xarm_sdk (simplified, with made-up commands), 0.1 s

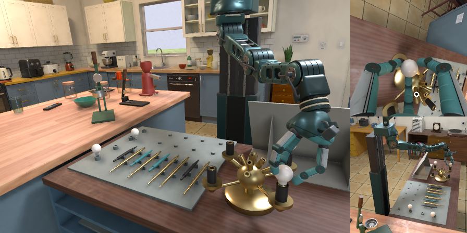R 672 318 172, 36 -35 -87, -29 -92 25, 41, tips 0 -28 153, 26 15 153, -25 15 152. Base. Camera 1201 335 481, -82 -48 -31, -49 87 -6
arm.set_servo_cartesian([672.4, 317.8, 172.2, 163.9, -25.4, -10.2])
arm.set_gripper_position(238)
arm.move_thumb(0.0, -27.6, 152.8)
arm.move_index(26.1, 15.1, 153.0)
arm.move_middle(-25.3, 14.6, 152.3)
base.move(0.0, 0.0, 0.0)

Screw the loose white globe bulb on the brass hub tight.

arm.set_servo_cartesian([672.4, 316.4, 172.0, 163.9, -25.4, -2.7])
arm.set_gripper_position(304)
arm.move_thumb(0.0, -34.1, 152.8)
arm.move_index(30.7, 17.8, 153.0)
arm.move_middle(-29.7, 17.3, 152.3)
